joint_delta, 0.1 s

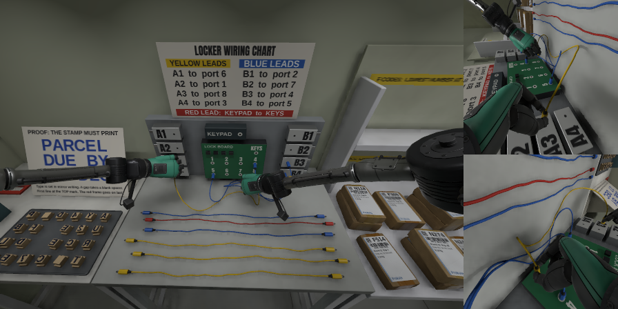R joints 90 25 -130 81 19 -19 6, 609 -93 52, 78 -25 -57, 2 93 -38, 2, tips 14 33 124, 16 57 126, 6 44 68, -10 41 61, -22 40 55. L joints 93 51 -125 84 26 13 -5, 616 212 128, 79 -2 -61, 3 100 0, 2, tips 13 -34 125, 16 -57 127, 7 -44 68, -10 -41 60, -22 -40 55. Torso joints 321. Base. Head 0 36. Camera 112 0 608, 78 0 -63, 0 -100 0

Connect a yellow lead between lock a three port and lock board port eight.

R502481491465521522496498t501504499i501496499m500500500r500500500l500500500 L502478493470500511515498t501492498i501508498m500500501r500500501l500500500 B500500500 E501500
